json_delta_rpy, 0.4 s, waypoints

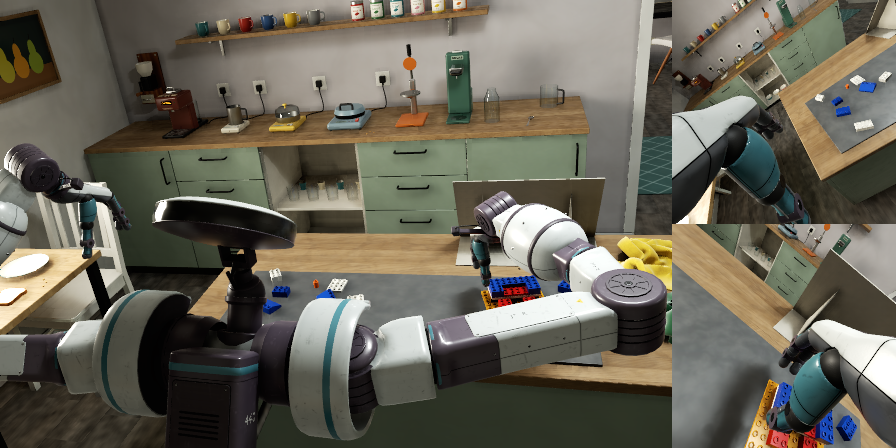R 737 -382 112, 1 0 -100, 98 21 1, 66, tips 21 15 153, 34 102 155, 9 101 155. L 361 459 395, 0 0 -100, -100 1 0, 119, tips 21 14 152, 30 -130 154, 6 -130 154. Base. Camera -707 -503 962, 85 31 -42, 28 -95 -13

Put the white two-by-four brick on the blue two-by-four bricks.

{"right": {"position": {"x": -35.8, "y": 102.0, "z": 6.7}, "rotation": {"roll": 0.1, "pitch": 0.2, "yaw": -4.7}, "grip": 0.39, "thumb": {"thumb_x": 0.0, "thumb_y": 8.8, "thumb_z": 0.0}, "index": {"index_x": 0.0, "index_y": -11.3, "index_z": 0.0}, "middle": {"middle_x": 0.0, "middle_y": -11.2, "middle_z": 0.0}}, "left": {"position": {"x": 0.2, "y": 0.1, "z": -0.2}, "rotation": {"roll": -0.1, "pitch": 0.0, "yaw": -0.1}, "index": {"index_x": 0.0, "index_y": 0.1, "index_z": 0.0}, "middle": {"middle_x": 0.0, "middle_y": 0.1, "middle_z": 0.0}}}
